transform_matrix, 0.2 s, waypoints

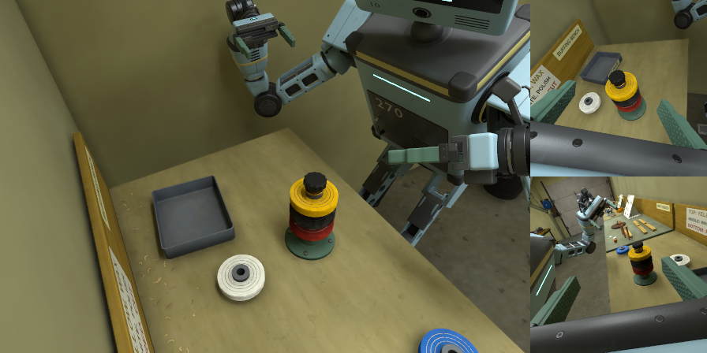R 387 -249 328, 21 97 -15, 97 -22 -6, 110. L 449 228 313, 32 -83 -46, -87 -6 -48, 110. Camera 884 444 675, -41 -61 -68, -81 58 -3
right matrix: 0.095 0.974 0.206 0.387 0.134 -0.218 0.967 -0.249 0.986 -0.065 -0.151 0.328; gripper: 0.110
left matrix: -0.370 -0.873 0.318 0.449 -0.559 -0.064 -0.827 0.228 0.742 -0.483 -0.465 0.313; gripper: 0.110

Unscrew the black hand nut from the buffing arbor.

right matrix: 0.095 0.974 0.206 0.387 0.133 -0.218 0.967 -0.249 0.987 -0.065 -0.150 0.328
left matrix: -0.534 -0.819 0.209 0.459 -0.548 0.147 -0.824 0.192 0.644 -0.555 -0.527 0.309
